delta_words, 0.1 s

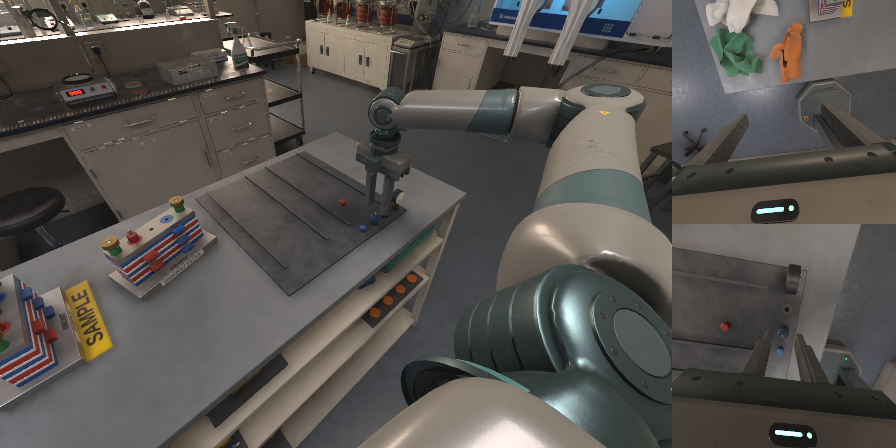R 111 496 616, 0 100 0, 69 0 -72, 38. L -502 189 -101, 1 100 0, 73 0 69, 128. Base. Head -43 42. Camera 570, 0 68 74, 100 0 0

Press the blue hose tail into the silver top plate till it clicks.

R left 1 up 1 L right 0 B500500500 E501500
